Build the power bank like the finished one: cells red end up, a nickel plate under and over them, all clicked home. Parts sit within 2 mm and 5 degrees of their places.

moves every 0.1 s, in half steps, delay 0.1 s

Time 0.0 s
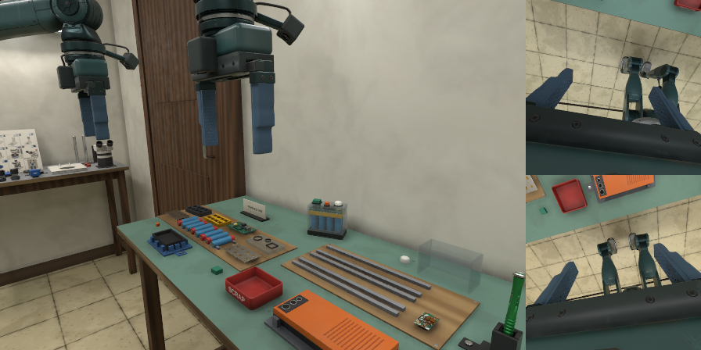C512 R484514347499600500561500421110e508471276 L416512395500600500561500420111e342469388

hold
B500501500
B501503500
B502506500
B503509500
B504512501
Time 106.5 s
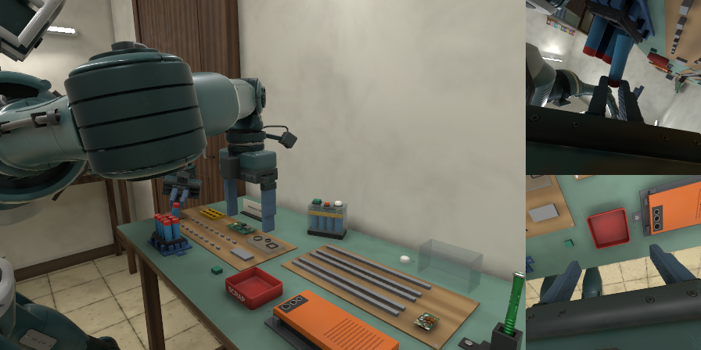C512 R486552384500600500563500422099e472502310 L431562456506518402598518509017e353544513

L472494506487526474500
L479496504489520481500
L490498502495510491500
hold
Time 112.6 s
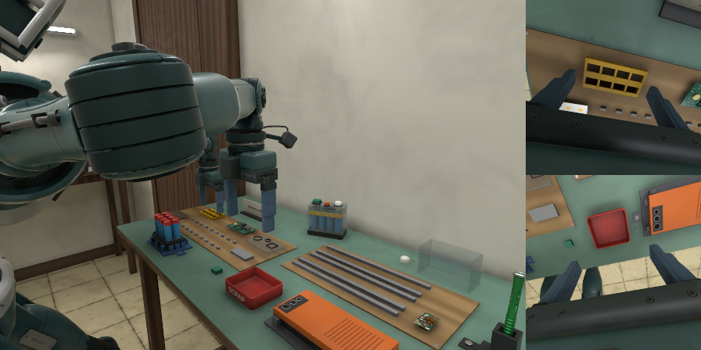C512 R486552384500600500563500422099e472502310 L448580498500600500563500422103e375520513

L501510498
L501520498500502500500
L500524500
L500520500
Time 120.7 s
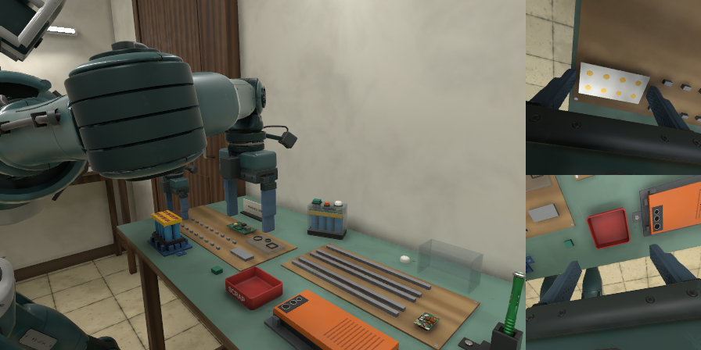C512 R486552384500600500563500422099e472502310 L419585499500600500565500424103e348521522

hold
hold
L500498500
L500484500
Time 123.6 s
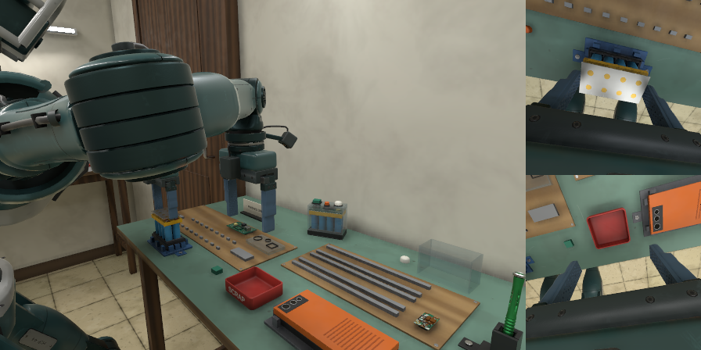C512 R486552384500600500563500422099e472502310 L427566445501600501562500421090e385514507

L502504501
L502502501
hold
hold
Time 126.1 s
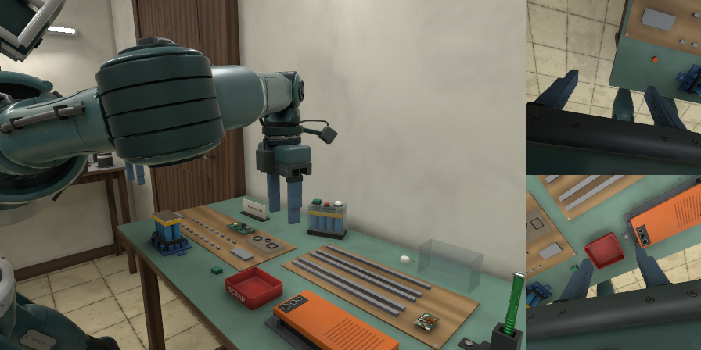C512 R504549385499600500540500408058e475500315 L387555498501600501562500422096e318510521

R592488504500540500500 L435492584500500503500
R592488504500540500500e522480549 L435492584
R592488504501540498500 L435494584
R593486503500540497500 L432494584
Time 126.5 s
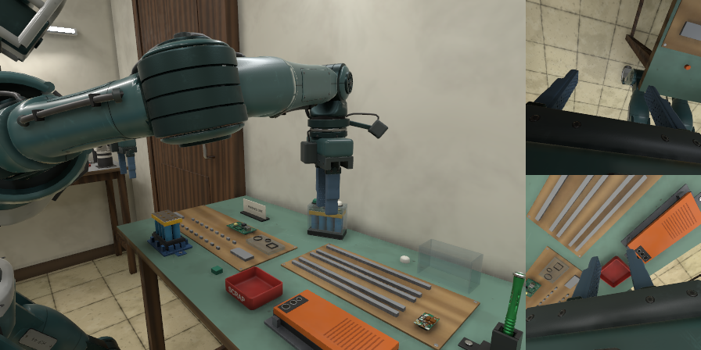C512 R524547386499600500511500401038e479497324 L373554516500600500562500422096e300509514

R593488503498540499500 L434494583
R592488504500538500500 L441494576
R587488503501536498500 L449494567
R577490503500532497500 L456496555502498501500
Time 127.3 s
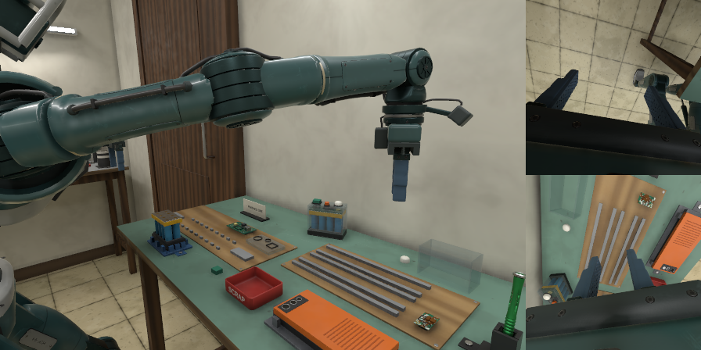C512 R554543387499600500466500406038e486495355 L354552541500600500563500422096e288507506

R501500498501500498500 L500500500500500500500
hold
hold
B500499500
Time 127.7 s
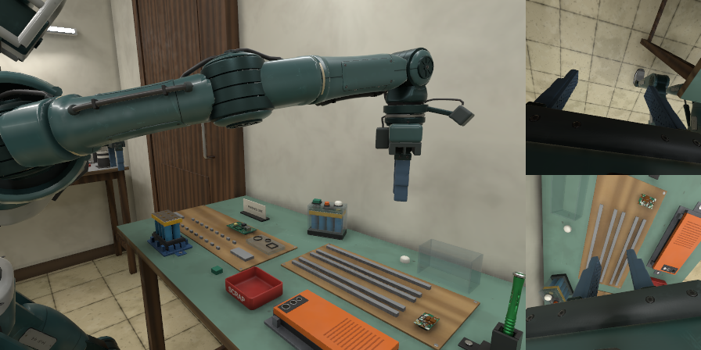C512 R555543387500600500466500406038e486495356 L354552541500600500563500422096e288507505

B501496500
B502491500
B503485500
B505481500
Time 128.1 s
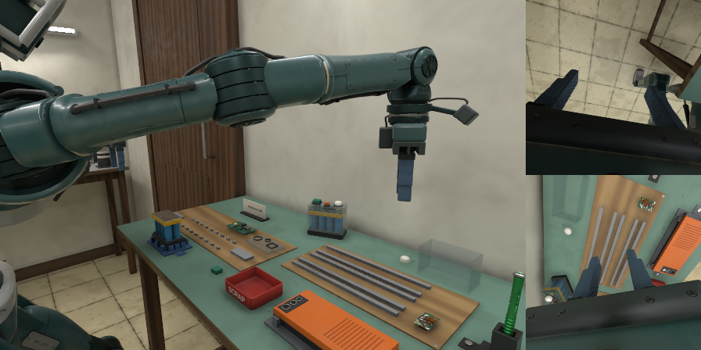C512 R557543386500600500466500406038e488495355 L356552539500600500563500422096e290507504

B506477501
B506473501
B507470501
B508467500
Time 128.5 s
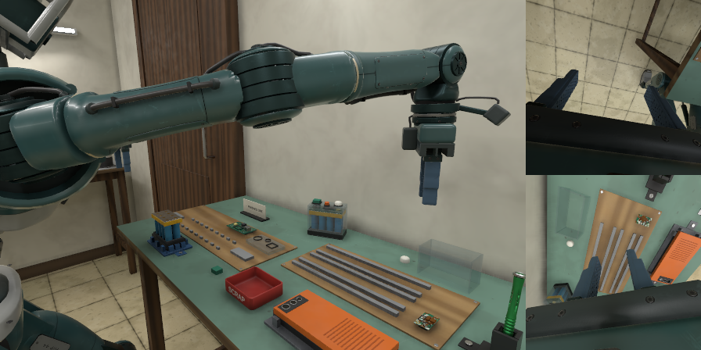C512 R565543380500600500466500406038e495495349 L364552533500600500563500422096e297507498

B508465500
B509463501
B509463501
B509462501
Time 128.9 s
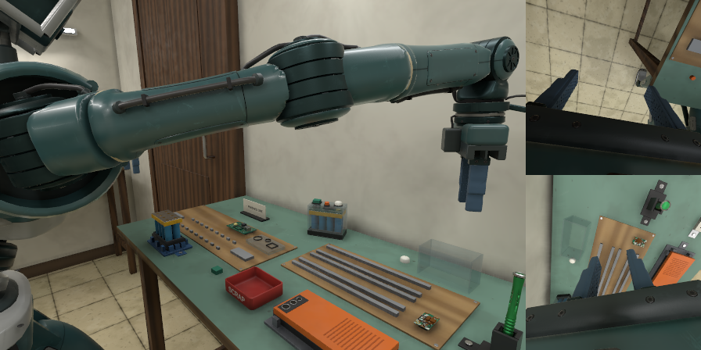C512 R577543370500600500466500406038e508495340 L376552523500600500563500423096e309507489

B509463500
B509463500
B508465500
B507467501
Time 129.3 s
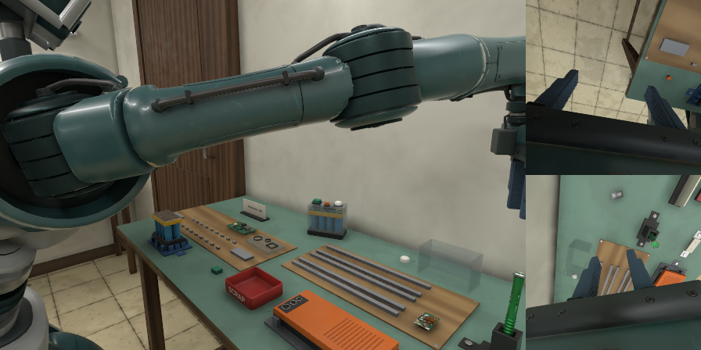C512 R591543360500600500466500406038e521495330 L389552513500600500563500423096e322507479

B507470501
B507474501
B506478500
B504481500
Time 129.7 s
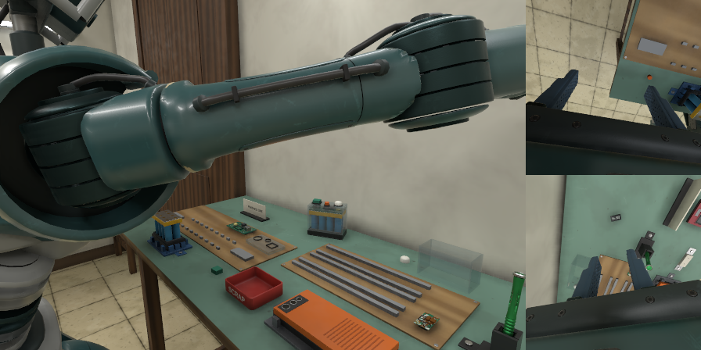C512 R602543353500600500466500406038e533495321 L400552505500600500563500423096e334507469

B503485500
B502490500
hold
hold
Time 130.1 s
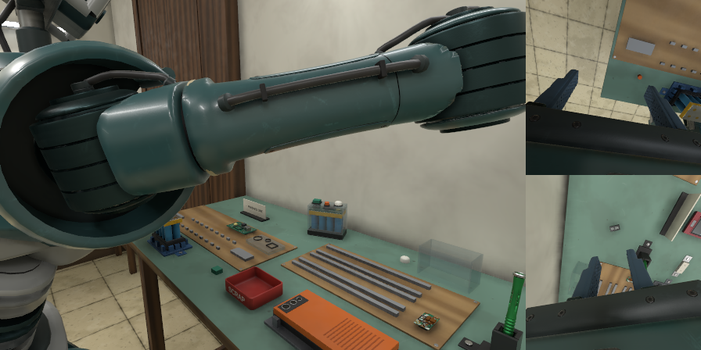C512 R605543349500600500466500406038e537495318 L404552502500600500563500423096e338507466

hold
hold
hold
R501522498500500497500
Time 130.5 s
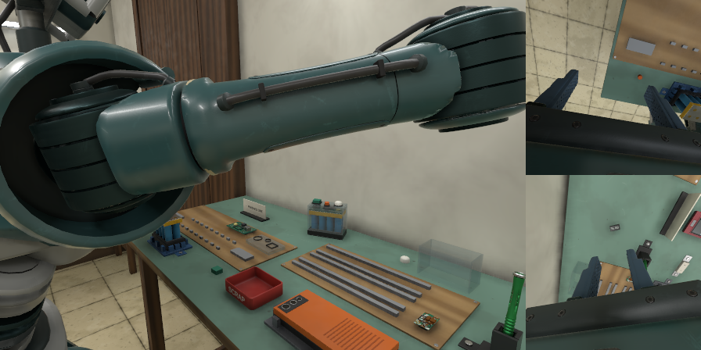C512 R605543350500600500466500406038e537495318 L403552502500600500563500423096e338507466

R503546497498500493500
R504570495495500491500
R505584497494500488500
R505596497496500486500
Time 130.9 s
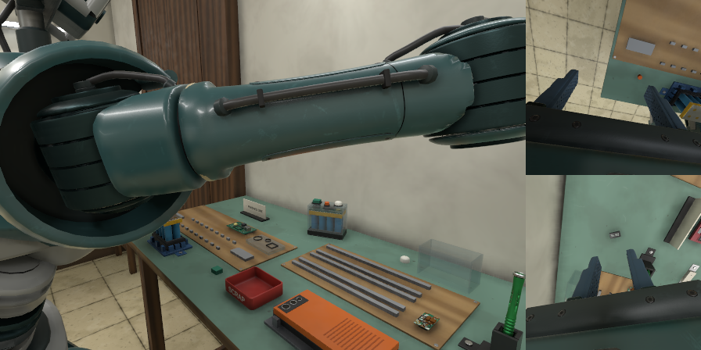C512 R605554349505600498466500406038e537498313 L403552502500600500563500423096e338507466

R507602495496500486500
R505596494496500486500
R505584497497500487500
R503566497498500490500
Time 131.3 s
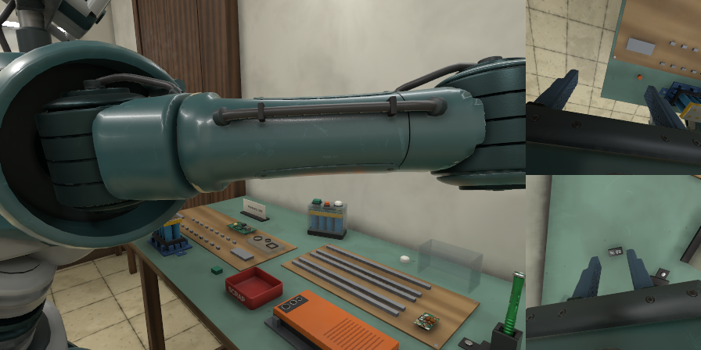C512 R607574348515599495466500406038e537506308 L403552502500600500563500423096e338507466

R501550498498500493500
R501526498498500496500
R500508500
hold
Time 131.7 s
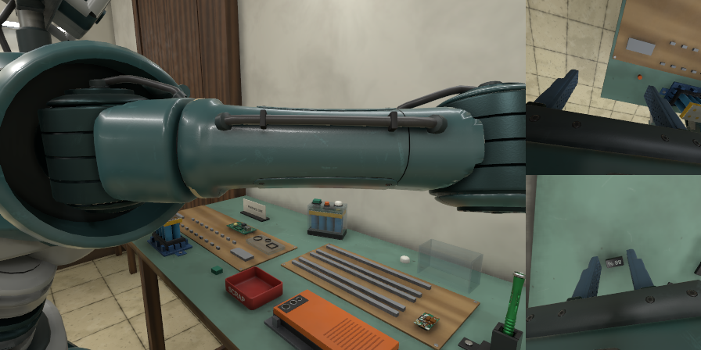C512 R607583348519598493466500406038e537510308 L403552502500600500563500423096e338507466

hold
R500512503
R500522503
R499522502
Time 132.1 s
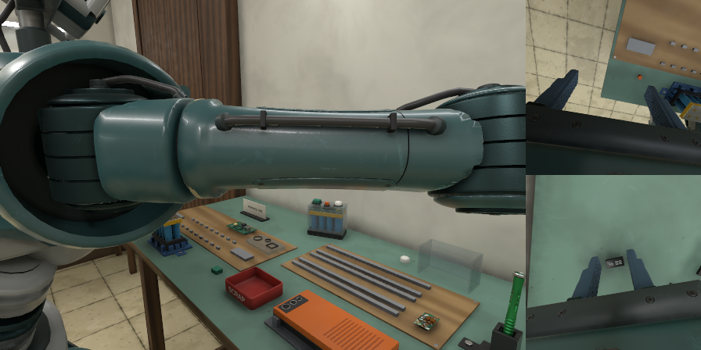C512 R607585348519598493466500406038e537511308 L403552502500600500563500423096e338507466

R500514500
R500510500
R500506500
hold
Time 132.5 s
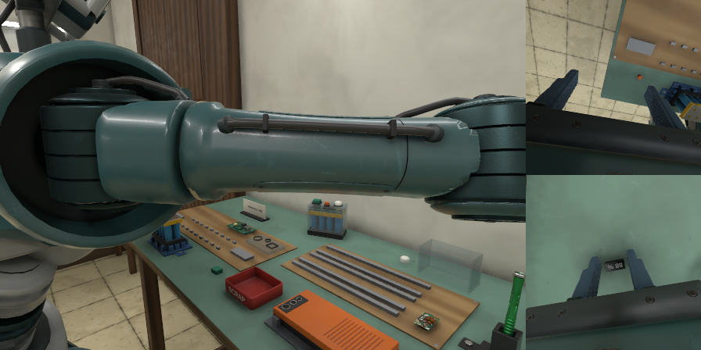C512 R607588348519598493466500406038e537512309 L403552502500600500563500423096e338507466

R500500500500500500482
hold
hold
hold
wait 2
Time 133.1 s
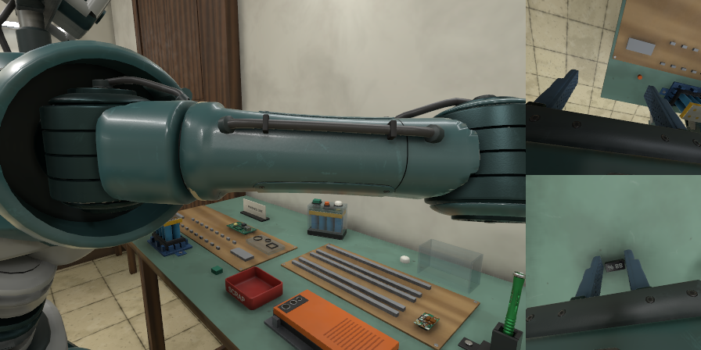C512 R607588348519598493466500406028e537512309 L403552502500600500563500423096e338507466

hold
R500500500500500500492
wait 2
R500480500500506500500
R499458502500512500500
R493438505500520500500
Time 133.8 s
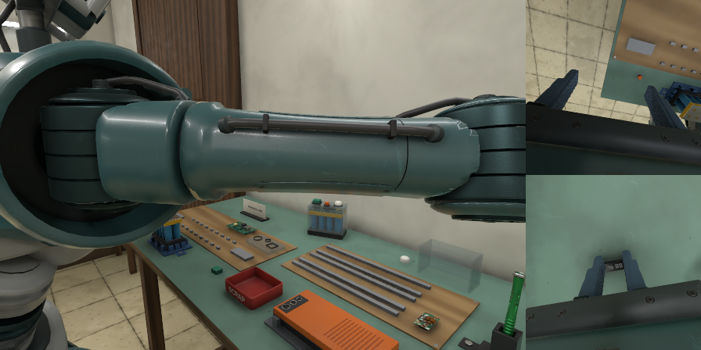C512 R607587348519598493465500406027e537512309 L403552502500600500563500423096e338507466

R486428511500528500500
R469428529500536500500e501456506
R453436545500538500500
R440456557499538502500
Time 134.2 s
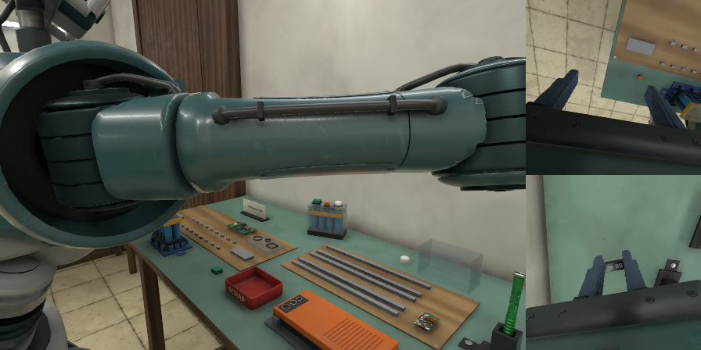C512 R603573351518598490447501415027e537504308 L403552502500600500563500423096e338507466

R435474561499540502500
R433486567500540500500
R432490568500540500500
R429492568502538501500
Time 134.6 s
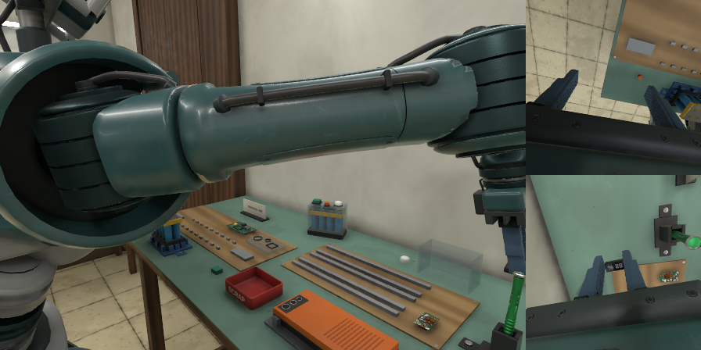C512 R590565364514598484425500434027e537500313 L403552502500600500563500423096e338507466

R430492567502538501500
R430492567500540500500
R430494567500540500500
R430494567500540500500
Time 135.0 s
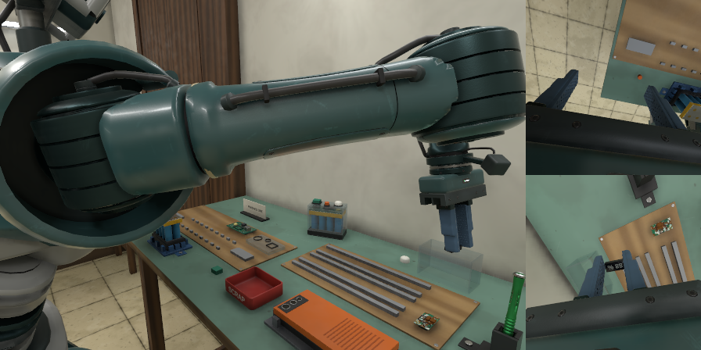C512 R575564378509598481409500458027e537498321 L403552502500600500563500423096e338507466

R430492567502540501500e493490553
R432492568502540501500
R432492568500540500500
R430492567500538500500
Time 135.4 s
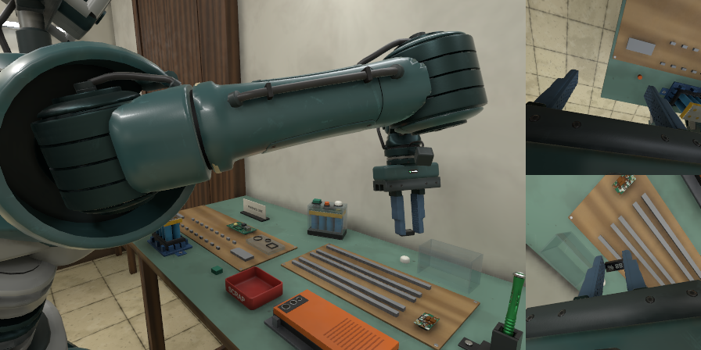C512 R560562392503598479401500486027e536497332 L403552502500600500563500423096e338507466

R430492567500538500500
R430492567502540501500
R430492567502540501500
R430492567501538498500
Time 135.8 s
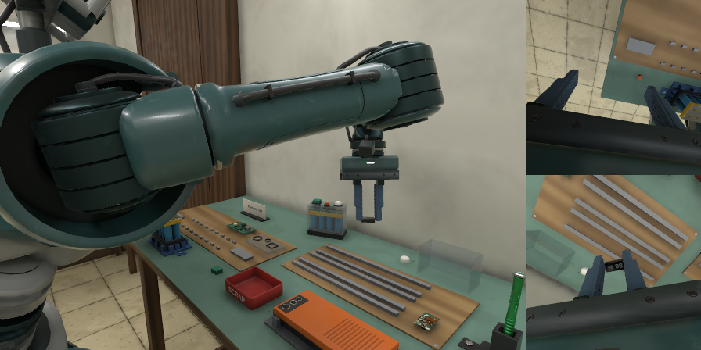C512 R545560407497598479401500514027e532496344 L403552502500600500563500423096e338507466

R432494568501538498500
R432494568502540501500
R430492567502540501500
R430492567500538500500
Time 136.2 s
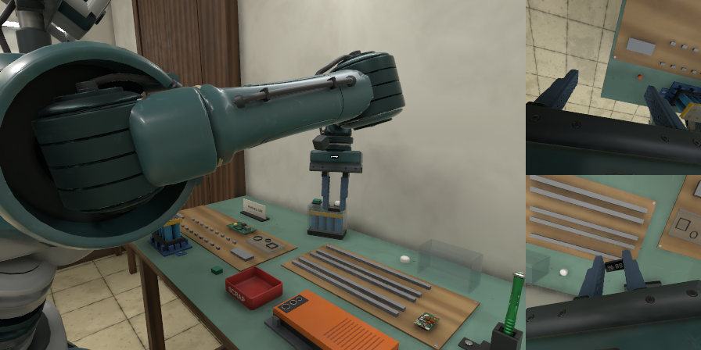C512 R530559421491598481409500542027e527497357 L403552502500600500563500423096e338507466

R430492567500538500500
R435492563500538500500
R440494557500534500500
R451496548501528498500
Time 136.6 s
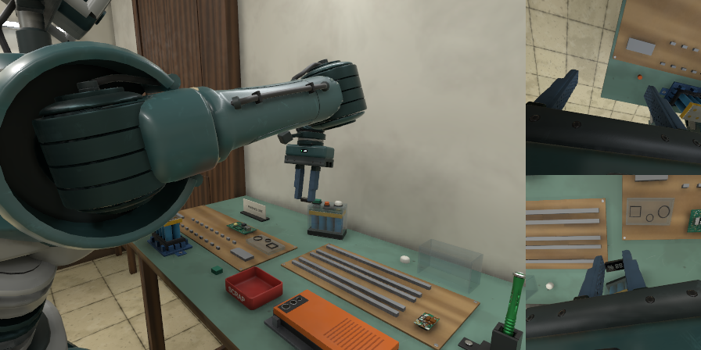C512 R515557435486598484425500566027e518497369 L403552502500600500563500423096e338507466

R462496537503520500500
R479496519502512501500
hold
hold
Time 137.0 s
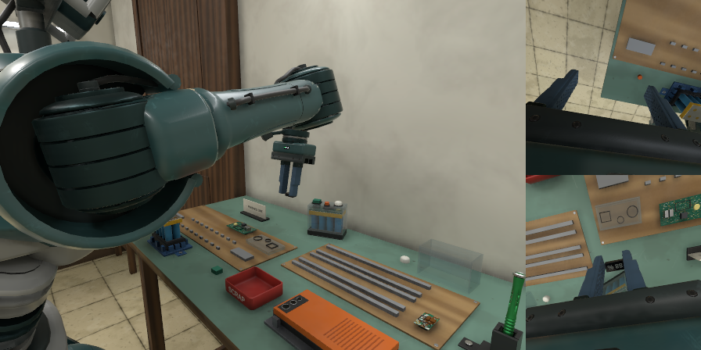C512 R507556443484598487436500577027e513498375 L403552502500600500563500423096e338507466

hold
B499502500
B497506500
B495513500
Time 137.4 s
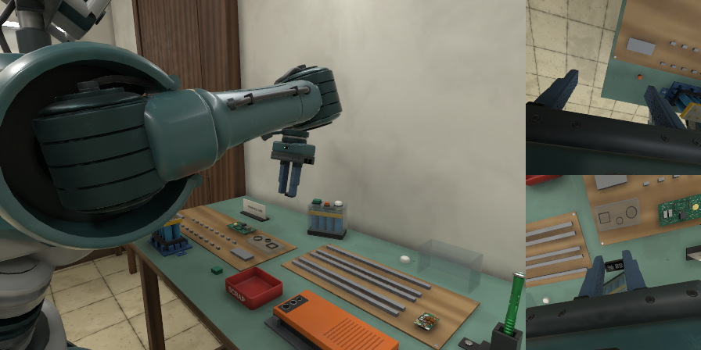C512 R506556443484598487436499577027e512498375 L403552502500600500563500423096e338507466

R499500502 B492519500
B490525500
B488529501
B487533501
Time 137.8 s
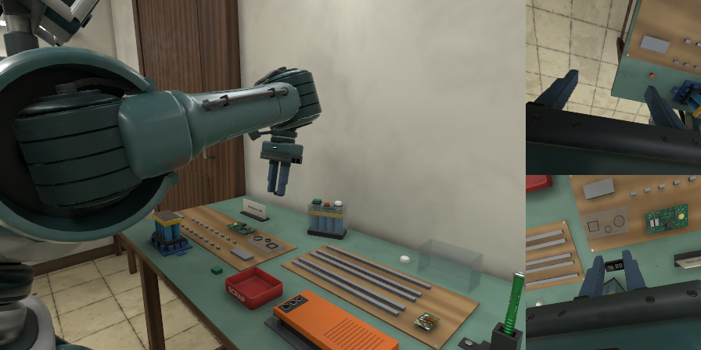C512 R498556447484598487436500577027e505498378 L395552507500600500563500423096e331507470

B486535500
B485535500
B485534500
B487532501
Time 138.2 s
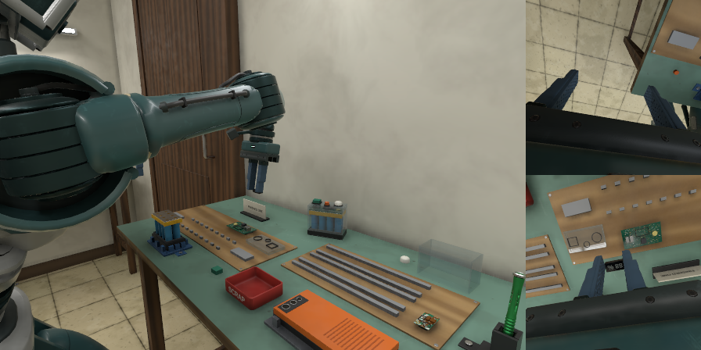C512 R484556455484598487436500577027e491498386 L380552514500600500564500423096e317507477

B488528500
B490524500
B492519500
B495512500
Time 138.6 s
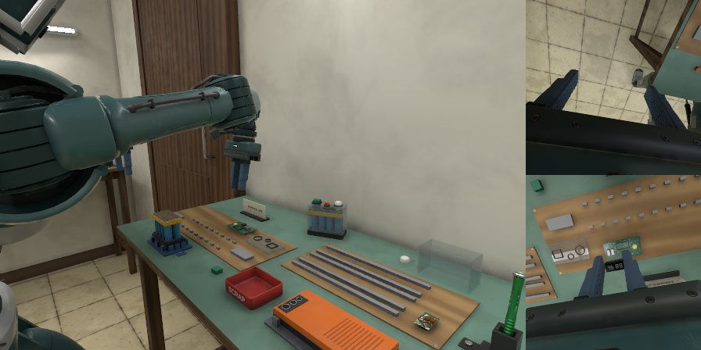C512 R471556462484598487436500577027e478498393 L368552521500600500564500423096e303507485

B498505500
hold
hold
hold
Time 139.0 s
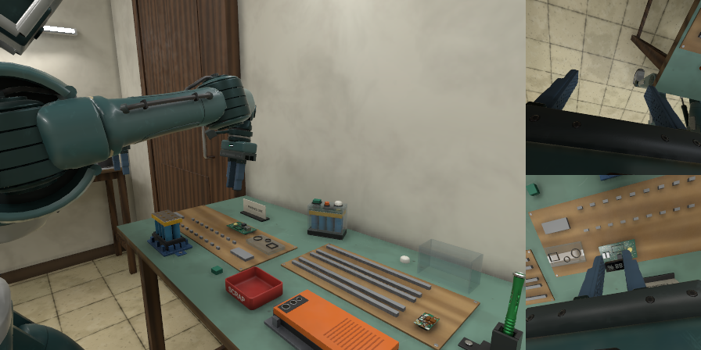C512 R471556462484598487436500577027e476498394 L367552521500600500564500423096e301507485

hold
R500518500
R500538503
R500556503
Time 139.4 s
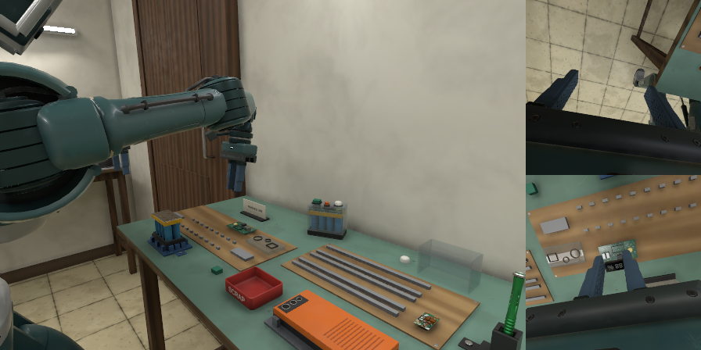C512 R471559462484598487436500577027e477499394 L367552521500600500564500423096e302507485

R499566504
R499568502
R499564502
R499554502
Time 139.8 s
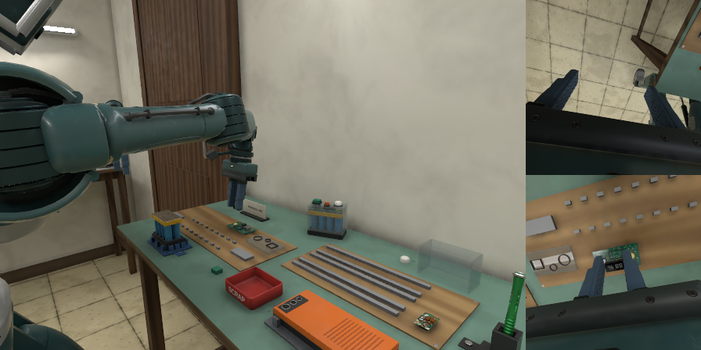C512 R470572463484598487436500577027e476506395 L367552521500600500564500423096e302507485

R500542503
R500522503
R500508500
hold
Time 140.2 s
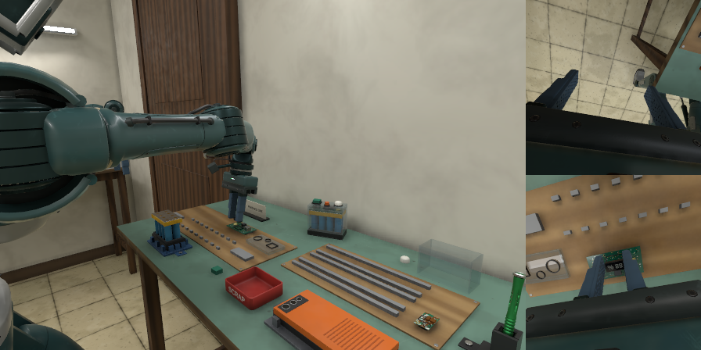C512 R470579463484598487436500577027e475511396 L367552521500600500564500423096e302507485

hold
R500512500
R500524500
R498524499499500502500
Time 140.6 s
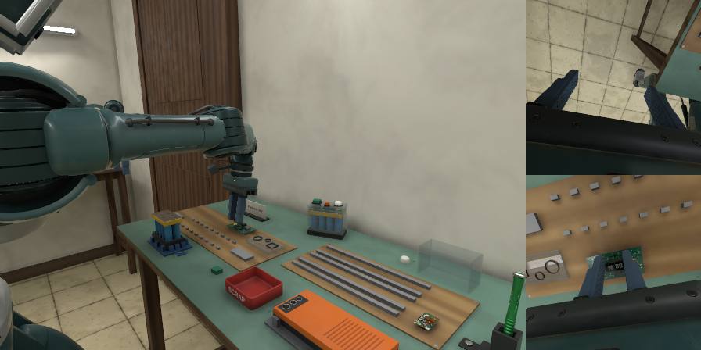C512 R470581463484598487436500577027e475511396 L367552521500600500564500423096e302507485

R500516500
R500510500
R498506499
R498508499
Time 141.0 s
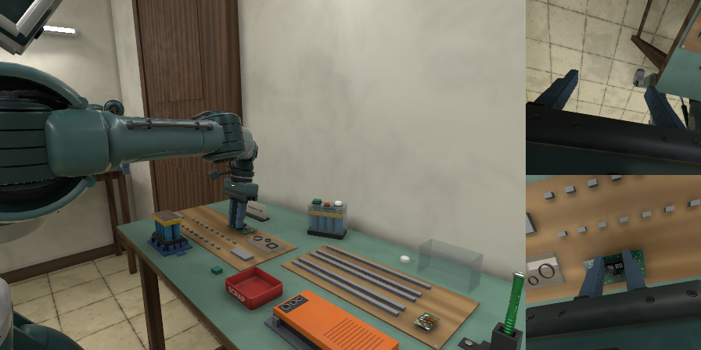C512 R470584463483598487436499577027e474514397 L367552521500600500564500423096e302507485

R500514500
R500524500
R500534500
R500538500
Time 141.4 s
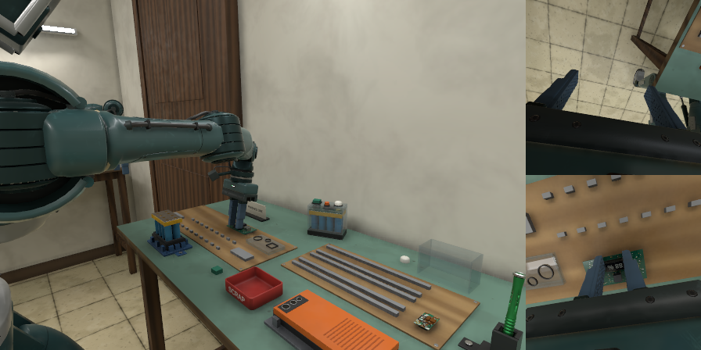C512 R470585463483598487436499577027e474514397 L367552521501600500564500423096e302507485

R500540500
hold
R500534500
R498518499
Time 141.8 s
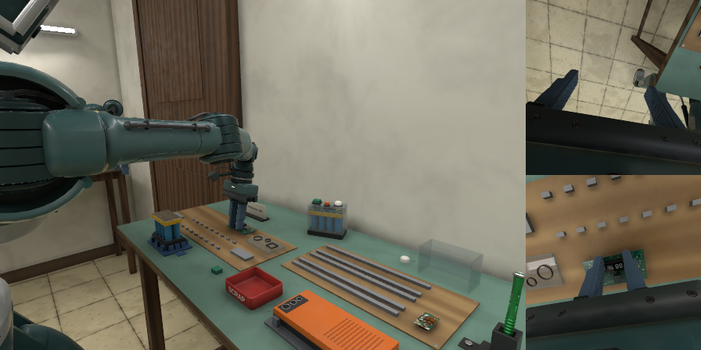C512 R470585463483598487436500577027e473515398 L367552521501600501564500423096e302507485

R498504499
R498496499
R500490500
R500484500
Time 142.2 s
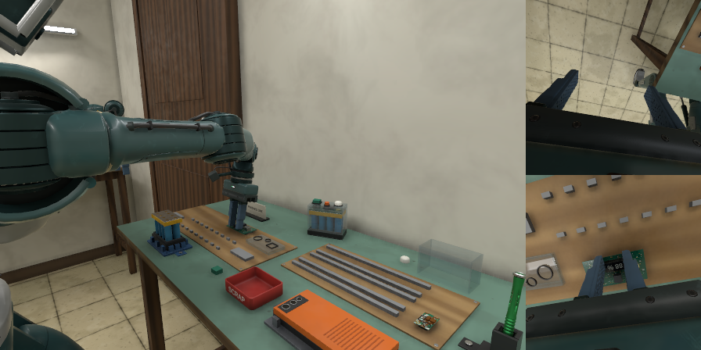C512 R470584463483598487436500577027e474514397 L367552521500600500564500423096e302508485

R500484500
hold
hold
R500500500
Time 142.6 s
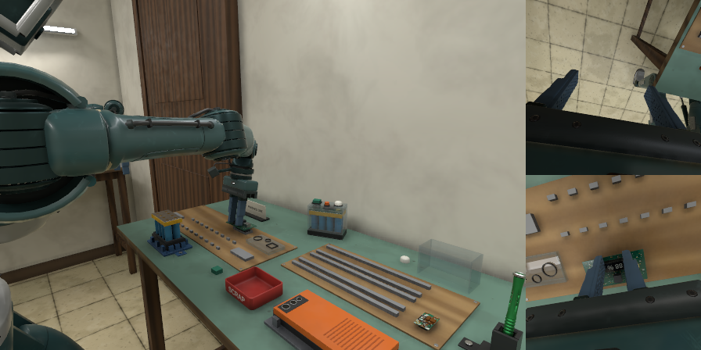C512 R470582463483598487436500577027e475513397 L367552521500600500564500423096e302507485

hold
R500496500
R496480499
R487462494
R466456485
R445458476
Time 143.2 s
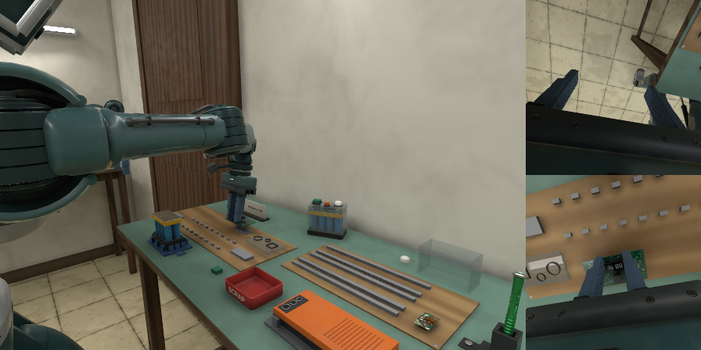C512 R468577462483598487436500577027e477508395 L367552521500600500564500423096e302507485

R426462468
R412464462
R406466460
R406466460
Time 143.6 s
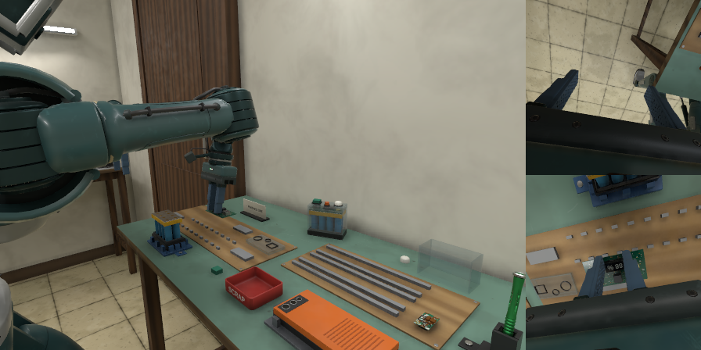C512 R452569455483598487436500577027e481501390 L367552521500600500564500423096e302507485

R408466461
R412466462e493464499
R420470465
R432478470
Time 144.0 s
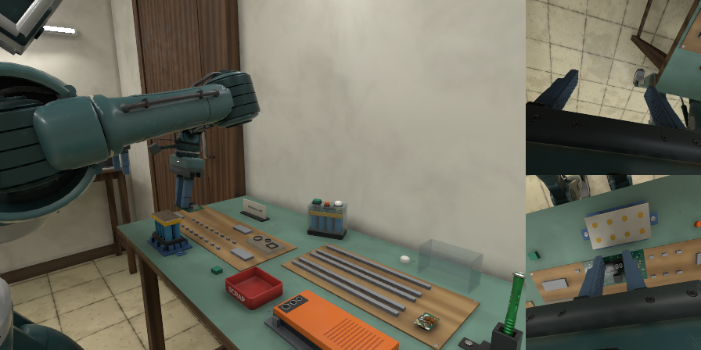C512 R435562447483598487436500577027e480496390 L367552521500600500564500423096e302507485

R450496479
R469510487
R487512494
R497506497
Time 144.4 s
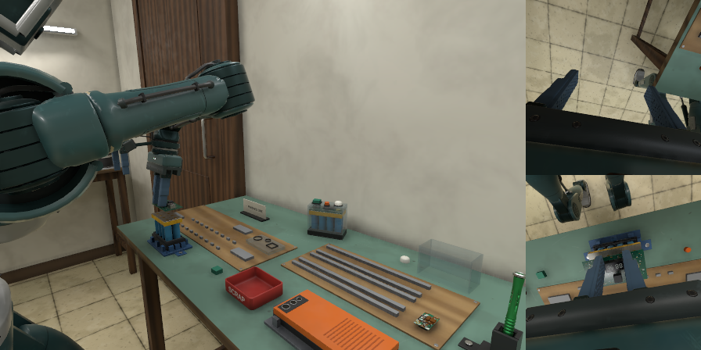C512 R423561442483598486436500577027e478493391 L367552521500600500564500423096e302507485

hold
hold
R500508503498502506500
R502516504495504509500
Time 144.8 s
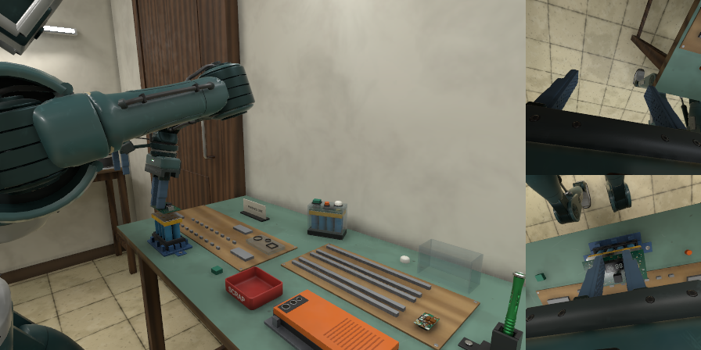C512 R423561442483597486436500577027e479494391 L367552521500600500564500423096e302507485

R503516503495504506500
R502514501497502503500
R500512500
R500510500
